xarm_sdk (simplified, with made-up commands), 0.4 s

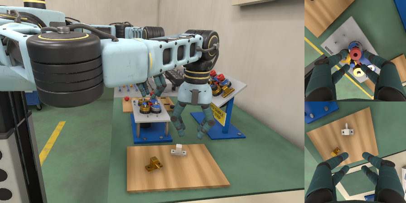R 496 -290 136, 1 1 -100, 94 -35 0, 31, tips 19 -23 131, 19 24 131, -19 23 131, -19 -23 131. L 434 17 139, 0 0 -100, 78 -62 0, 34, tips 18 25 130, 19 -25 131, -19 -21 130, -19 21 130. Base. Camera 308 -759 392, 16 93 -34, 99 -16 3
right.set_servo_cartesian([496.2, -289.7, 135.8, 179.7, -0.5, 69.4])
right.set_gripper_position(233)
right.move_thumb(18.5, -23.1, 131.2)
right.move_index(18.6, 23.8, 131.4)
right.move_middle(-18.6, 22.9, 131.0)
right.move_ring(-18.6, -23.2, 131.4)
left.set_servo_cartesian([434.0, 16.8, 139.4, -179.9, 0.2, 51.4])
left.set_gripper_position(259)
left.move_thumb(18.2, 25.1, 130.4)
left.move_index(18.6, -25.2, 131.1)
left.move_middle(-18.6, -21.0, 130.1)
left.move_ring(-18.6, 21.0, 130.0)
base.move(0.0, 0.0, 0.0)

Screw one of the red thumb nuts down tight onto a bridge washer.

right.set_servo_cartesian([496.1, -289.7, 135.9, 179.7, -0.4, 69.4])
right.set_gripper_position(232)
right.move_thumb(18.4, -23.8, 131.3)
right.move_index(18.6, 24.2, 132.1)
right.move_middle(-18.6, 22.9, 130.9)
right.move_ring(-18.6, -23.3, 131.3)
left.set_servo_cartesian([452.7, 14.2, 139.0, -179.8, -0.1, 110.8])
left.set_gripper_position(257)
left.move_thumb(18.2, 24.6, 131.3)
left.move_index(18.6, -25.3, 131.4)
left.move_middle(-18.6, -24.7, 130.9)
left.move_ring(-18.6, 24.1, 130.5)
base.move(-0.2, -0.1, 0.0)
